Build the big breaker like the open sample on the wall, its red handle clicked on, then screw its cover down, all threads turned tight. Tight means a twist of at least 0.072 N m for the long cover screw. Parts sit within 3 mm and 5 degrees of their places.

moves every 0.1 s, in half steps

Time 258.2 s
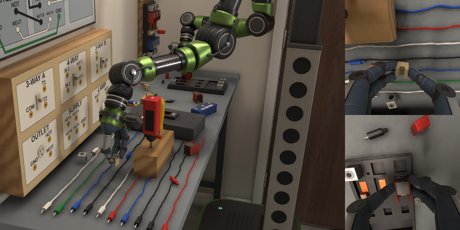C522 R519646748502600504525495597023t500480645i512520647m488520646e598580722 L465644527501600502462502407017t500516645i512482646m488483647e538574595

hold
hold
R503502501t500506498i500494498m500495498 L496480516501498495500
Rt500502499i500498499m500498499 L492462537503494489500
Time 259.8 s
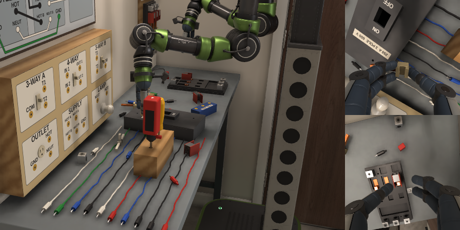C522 R518615756486599506537499593033t500475645i512525647m488524647e600580719 L482632597498598518518518403017t500517646i512482646m488483646e563580617

R498362555499526533500 L572498652517462513500
R499362557500526535500 L571500651517462513500
R499366557498526536500 L571502651519464512500
R498376555498526536500 L571504651521464511500
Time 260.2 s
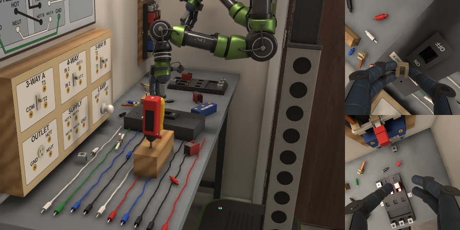C522 R517593765468594509550509586033t500475645i512525647m488524647e598580719 L493632622486596525536528411017t500517646i512482646m488483646e579580617

R498412548496522533500 L571506651521464508500
R498452536497518525500 L571508651521464508500
R500484523 L570510652520464507500
R502498511500506507500 L570510652519466505500
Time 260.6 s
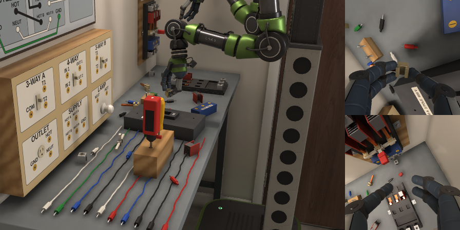C522 R517584771457590511556517581033t500475645i512525647m488524647e596580720 L504633647475592530551539423017t500517646i512482646m488483646e587578609

R501500502 L570510652519466500500
L568510653517466497500
L565508655514466492500
L563506656512466488500
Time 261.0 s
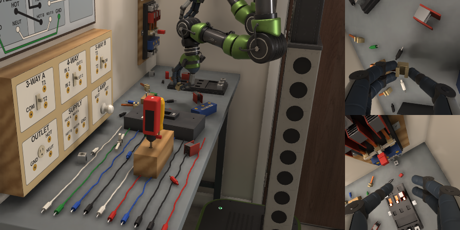C522 R517584771456589512557517580033t500475645i512525647m488524647e597580719 L514635672469590531565544438017t500517646i512482646m488483646e581578603

L561504657508466486500
L562502659506466483500
L562500659500468481500
L560498660497468479500
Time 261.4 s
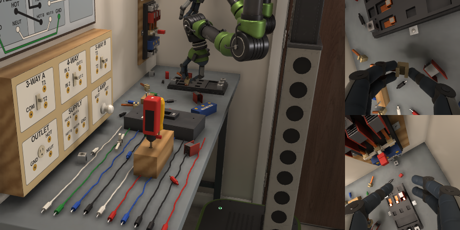C522 R517585771456589512557517580033t500475645i512525647m488524647e597580719 L524636697471592527579538452017t500517646i512482646m488483646e569580613

L559498661493470476500
L557496662488468477500
L554496661485470474500
L553498659480470475500
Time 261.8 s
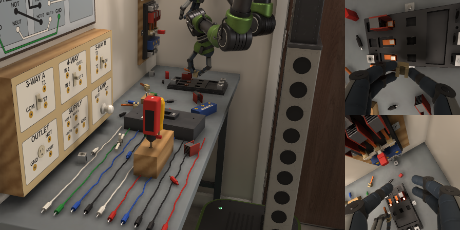C522 R517585771456589512557517580033t500475645i512525647m488524647e597580719 L533636723480597515590524465017t500517646i512482646m488483646e559578636

L549512648477472474500
L545528629479476477500
L530550585485484483500
L516560542
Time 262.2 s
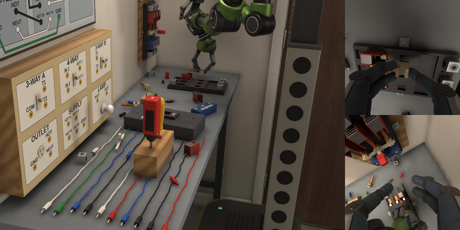C522 R517585772456589511557517580033t500475645i512525647m488524647e597580719 L540641743490599501596510474017t500517646i512482646m488483646e552567664

L506548510
L502526499
hold
hold
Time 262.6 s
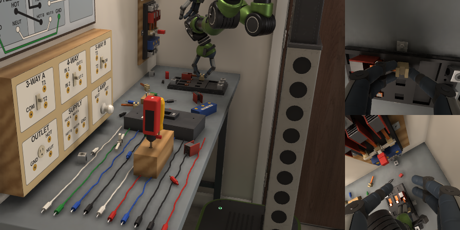C522 R517585771456589512557517581033t500475645i512525647m488524647e597580719 L540646743491600501596509475017t500517646i512482646m488483646e551565668

hold
hold
hold
hold
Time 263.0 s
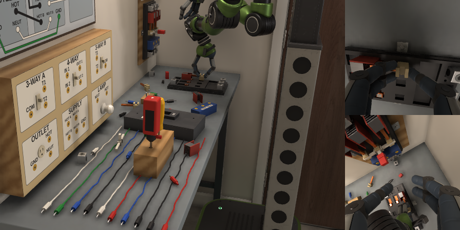C522 R517585772456589511557518580033t500475645i512525647m488524647e597580719 L540646744491600501596509475017t500517646i512482646m488483646e551565668

R500496493 L501498495
hold
L500500496
hold
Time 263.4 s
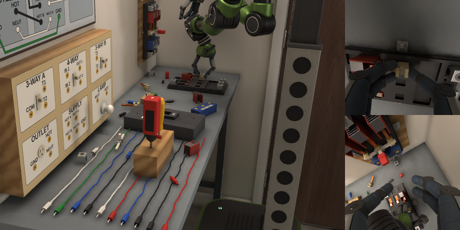C522 R517584771456589512557517580033t500475645i512525647m488524647e597580719 L540646743491600501596509475017t500517646i512482646m488483646e551565667

hold
hold
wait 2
L500498496499502498500
hold
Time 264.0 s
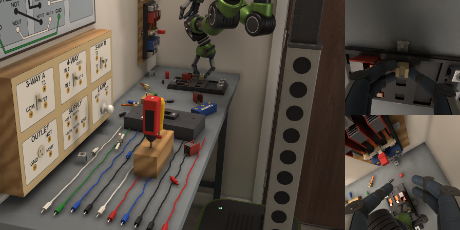C522 R516584771456589511557517580033t500475645i512525647m488524647e597580719 L540646743491600501596508474017t500517646i512482646m488483646e551565667

L499502498
L499506498
L502508499
L501508497
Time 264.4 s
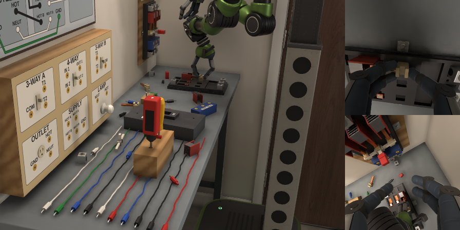C522 R516584771456589511557517580033t500475645i512525647m488524647e597580719 L539647743492600501596508474017t500517646i512482646m488484646e551564668

L502508496
L501508497
hold
hold
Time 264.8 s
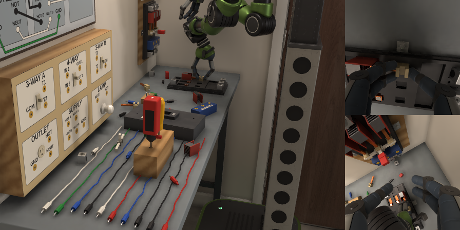C522 R516584771456589511557517580033t500475645i512525647m488524647e597580719 L539649743492600501596508474017t500517646i512482646m488484646e551564669

hold
Lt500494498i500504499m500505499
L502500496t500498500i500501500m500502500
Lt500501500i500499500m500499500
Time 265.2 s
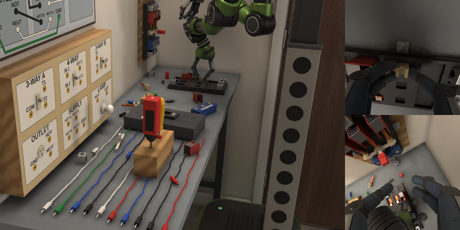C522 R516584771456589511557517580033t500475645i512525647m488524647e597580719 L539649743492600501596508474018t500518646i512482646m488483647e550564669

Lt500502500i500498500m500498500
Lt500503500i500497500m500497500
L501496497t500504500i500496500m500496500
L501488497
L501478497t500503500i500499500
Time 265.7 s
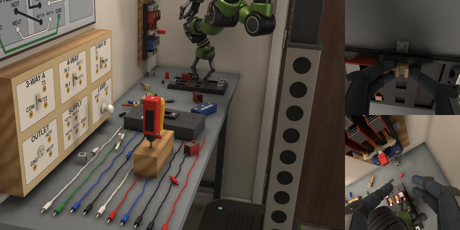C522 R516584771456589511557517580033t500475645i512525647m488524647e597580719 L539648743492600501596508474026t500522646i512478646m488479647e551564669

L502466499
L502458499
L502466499
hold
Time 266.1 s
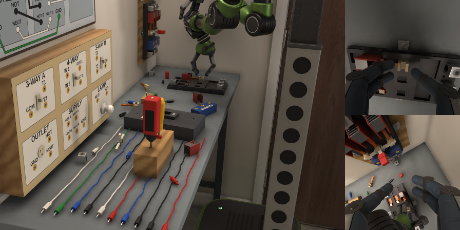C522 R516584771456589511557517580033t500475645i512525647m488524647e597580719 L539643743492600501596508474028t500523646i512478646m488478647e551565667

hold
hold
R496486481501496497500t500499500m500501500 L496482486503504501500t500504499i500496500m500496500
R486476462502494496500 L490468468508508505500t500507499i500493500m500493500
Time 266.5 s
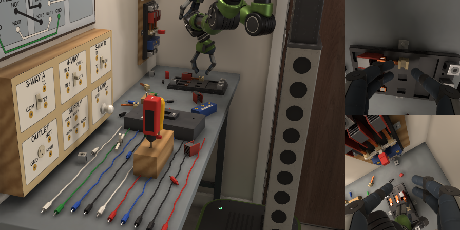C522 R516584770457590511556517581033t500474645i512525647m488524647e597580719 L539641743492600502596508473032t500525646i512476646m488476647e551565666

R470488422506486490500 L474462429514514512500i500493500m500493500
R456512391506482487500 L459466392521520520500t500504500
R446540367507476484500 L446478362524524525500
R444554359506476483500 L438486349525526527500
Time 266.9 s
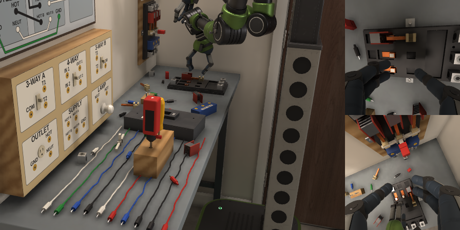C522 R509586753463592510549510587034t500474645i512525647m488525647e599580720 L532636726482597515591522464042t500530645i512471646m488471647e555575647

R444562359506474483500 L434496346522524524500
R443568362506474483500 L431500346516522523500
R442570364506474483500 L430504348512520521500
R443572366504474484500 L429504349509522518500
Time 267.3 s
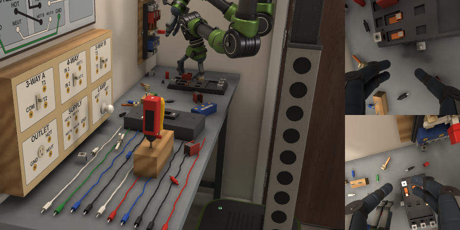C522 R499597731471595509536502593034t500474645i512525647m488525647e598580723 L520636702474592528582536456043t500530645i512471646m488470647e563580622

R443572366504474484500 L429504349503522517500
R444574363502474485500 L429502349500524516500
R444574363502474485500 L429502349496526516500
R444574363501474486500 L429500349492526514500
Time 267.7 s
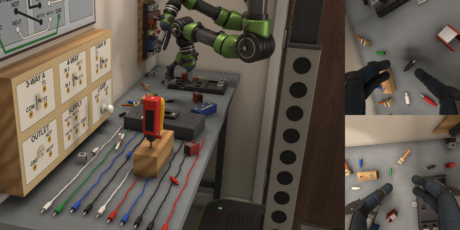C522 R490610708479598508522496597034t500474645i512525647m488525647e589580724 L508636677470590533572544446043t500530645i512471646m488470647e573580610

R442574364500474484500 L427498350490526511500
R442574367500474484500 L427498350487526510500
R442576367500474484500 L427496350485526506500
R443578369498474485500 L427496350484526505500
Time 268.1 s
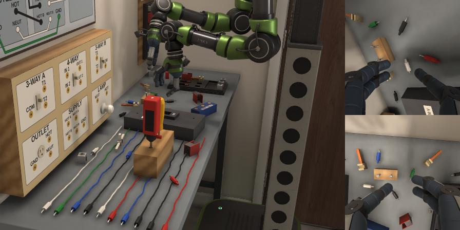C522 R480622686488599507507494600034t500474645i512525647m488525647e574578720 L496636653471590532561543433043t500530645i512471646m488470647e580579610

R444580368498474485500 L428494352483526503500
R445580372498476485500 L428494352481526504500
R446582378498476485500 L429494349481526504500
R452582389497478488500 L429494349480528505500
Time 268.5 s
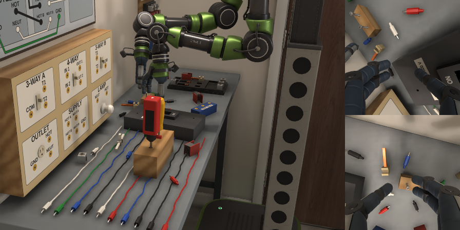C522 R471636665496600505492494600034t500474645i512525647m488525647e555572711 L484635629474592528549538421043t500530645i512471646m488470647e576580616

R464574417497484490500 L430496348481530507500
R478562448497490495500 L430496348479530508500
R490540476 L431498350480532510500
L431500350481532511500
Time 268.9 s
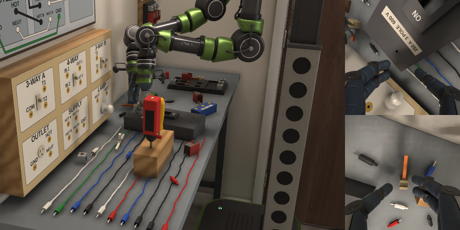C522 R467646656500600505486495599034t500474645i512525647m488525647e541562703 L472635604475594524532531411043t500530645i512471646m488470647e568581618

L428504352482532513500
L426508353482530513500
L423510352484530512500
L423514352485528514500
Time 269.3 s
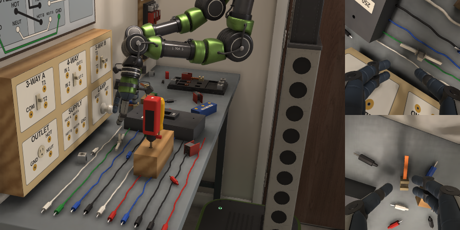C522 R467646656499600504486496599034t500474645i512525647m488525647e541562703 L460636580473594521514525404043t500530645i512471646m488470647e556580614

L422514353485528514500
L423518355488526514500
L422520358488524514500
L423524364489522513500
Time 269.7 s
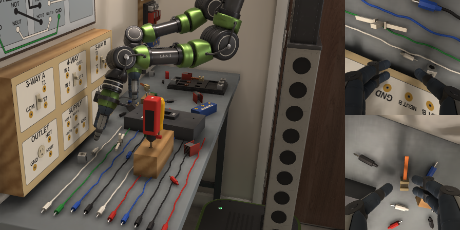C522 R467646656499600504486496599034t500474645i512525647m488525647e541562703 L447640556470593519498520402043t500530645i512471646m488470647e543577605

L438530388490518511500
L452532417493512509500
L474524453494506506500
hold
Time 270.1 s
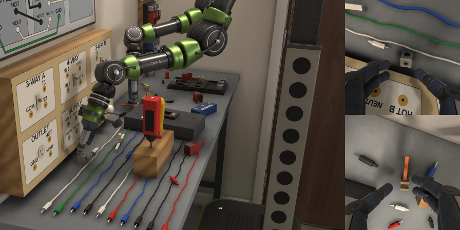C522 R467646656499600504486496599034t500474645i512525647m488525647e541562703 L439645543467593518490516402043t500530645i512471646m488470647e532571596

hold
hold
L501498502
hold
